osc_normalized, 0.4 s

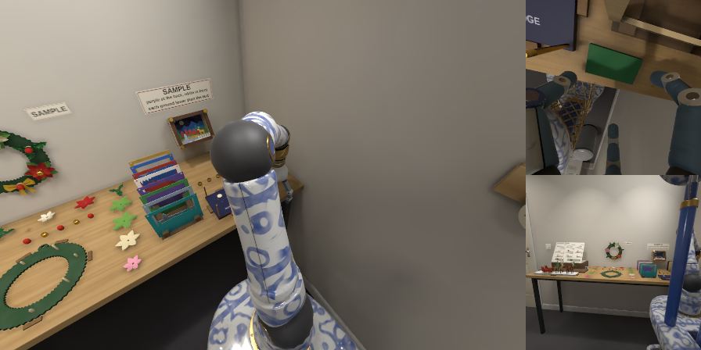R 389 -257 50, 0 0 -100, -32 -95 0, 108, tips 0 -62 146, 54 31 147, -54 31 146. Base. Head -38 42. Camera 6 100 612, 59 -46 -67, -61 -79 0

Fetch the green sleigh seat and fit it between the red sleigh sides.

[0.000, 0.002, -0.036, 0.002, 0.000, -0.384, -0.51, 0.000, 0.000, 0.000, 0.000, 0.000, 0.000, 0.000, 0.000, 0.000, 0.000, 0.000, 0.000, 0.000, 0.000]
